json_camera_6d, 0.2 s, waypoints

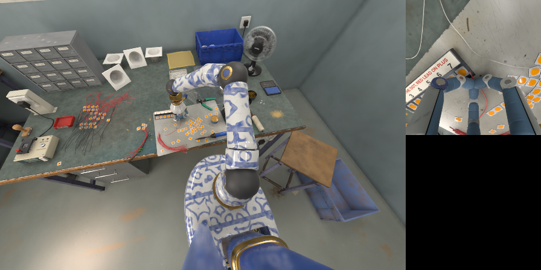R -145 -111 882, 0 49 87, 55 73 -41, 0, tips 0 -5 134, 6 4 133, -6 4 134. Base. Camera 1481, 0 -49 -87
{"arm": {"position": [-0.145, -0.111, 0.882], "rotation": [0.837, -0.476, 0.270, 0.548, 0.731, -0.408], "gripper": 0.000, "thumb": [0.000, -0.005, 0.134], "index": [0.006, 0.004, 0.133], "middle": [-0.006, 0.004, 0.134]}, "base": [0.000, 0.000, 0.000]}

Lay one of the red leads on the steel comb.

{"arm": {"position": [-0.145, -0.111, 0.882], "rotation": [0.837, -0.476, 0.270, 0.547, 0.731, -0.408], "gripper": 0.005, "thumb": [0.000, -0.013, 0.133], "index": [0.011, 0.006, 0.132], "middle": [-0.011, 0.006, 0.132]}, "base": [0.000, 0.000, 0.000]}
